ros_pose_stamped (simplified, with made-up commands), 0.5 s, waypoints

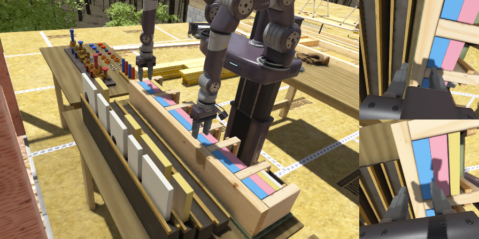R 314 -391 226, 1 -1 -100, -100 0 -1, 45. L 342 151 224, 0 0 -100, -100 1 0, 45. Base. Camera 930 782 841, -50 -67 -55, -83 55 10
right_pose: {position: {x: 0.3138, y: -0.3906, z: 0.2259}, orientation: {x: 0.705, y: -0.709, z: 0.006, w: 0.002}}
right_gripper: {position: 0.0446}
left_pose: {position: {x: 0.3422, y: 0.1506, z: 0.2242}, orientation: {x: -0.705, y: 0.709, z: -0.002, w: 0.001}}
left_gripper: {position: 0.0451}
base: {forward: 0.0000, left: 0.0000, turn_left: 0.000}

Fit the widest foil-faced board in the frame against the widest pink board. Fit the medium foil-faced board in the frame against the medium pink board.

right_pose: {position: {x: 0.5025, y: -0.3607, z: 0.2916}, orientation: {x: 0.705, y: -0.709, z: 0.004, w: 0.002}}
left_pose: {position: {x: 0.5135, y: 0.2021, z: 0.2930}, orientation: {x: -0.705, y: 0.709, z: -0.002, w: 0.002}}
